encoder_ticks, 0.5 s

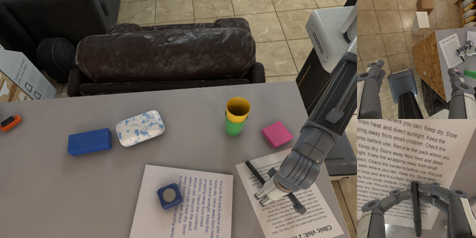R joints 39 85 188 0 -85 22, 520 -555 9, 0 0 -100, 48 -87 0, 9, tips 0 -15 129, 12 10 130, -12 11 131. L joints -18 117 102 15 -98 100, 547 -54 318, 22 -34 -92, -25 -93 28, 126, tips 0 75 145, 12 -74 147, -12 -74 147. Torso joints 715. Camera 670 -778 777, -50 -7 -87, 2 100 -9
2495,3018,188,2047,1080,2296,9,0,-15,129,12,10,130,-12,11,131,1848,3380,102,2217,931,3181,126,0,75,145,12,-74,147,-12,-74,147,715

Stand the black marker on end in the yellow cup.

2557,3107,157,2194,1065,2240,0,0,-10,126,12,7,128,-12,7,129,1848,3380,102,2217,931,3181,126,0,75,145,12,-74,147,-12,-74,147,715
